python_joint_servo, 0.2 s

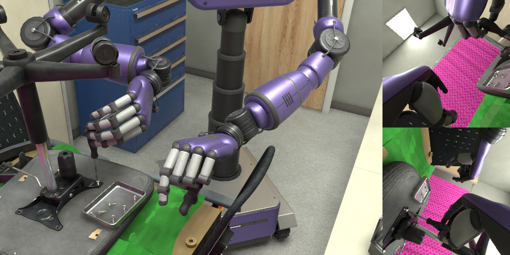R joints 2 61 -43 135 -39 -99 18, 535 -651 919, 19 -95 -26, 98 18 5, 26, tips 27 56 218, 37 108 220, 7 108 219, -21 102 213, -48 106 191. L joints 59 -15 -92 49 119 19 -68, 811 -475 846, 55 -51 -66, -27 64 -72, 45, tips 27 -33 218, 27 -132 220, 11 -76 130, -17 -70 116, -37 -68 104. Torso joints 507. Camera 1647 -705 1605, -81 26 -52, 29 96 2
right.servo_j([0.043, 1.070, -0.751, 2.353, -0.683, -1.724, 0.318])
right.gripper.move(0.026)
right.move_thumb(0.027, 0.056, 0.218)
right.move_index(0.037, 0.108, 0.220)
right.move_middle(0.007, 0.108, 0.219)
right.move_ring(-0.021, 0.102, 0.213)
right.move_little(-0.048, 0.106, 0.191)
left.servo_j([1.027, -0.267, -1.611, 0.851, 2.080, 0.329, -1.194])
left.gripper.move(0.045)
left.move_thumb(0.027, -0.033, 0.218)
left.move_index(0.027, -0.132, 0.220)
left.move_middle(0.011, -0.076, 0.130)
left.move_ring(-0.017, -0.070, 0.116)
left.move_little(-0.037, -0.068, 0.104)
torso.move(0.507)

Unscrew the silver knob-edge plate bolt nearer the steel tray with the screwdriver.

right.servo_j([0.042, 1.068, -0.753, 2.355, -0.686, -1.728, 0.315])
right.gripper.move(0.011)
right.move_thumb(0.029, 0.083, 0.209)
right.move_index(0.035, 0.090, 0.214)
right.move_middle(0.007, 0.099, 0.215)
left.move_index(0.026, -0.131, 0.220)
left.move_middle(0.011, -0.076, 0.129)
left.move_ring(-0.018, -0.071, 0.115)
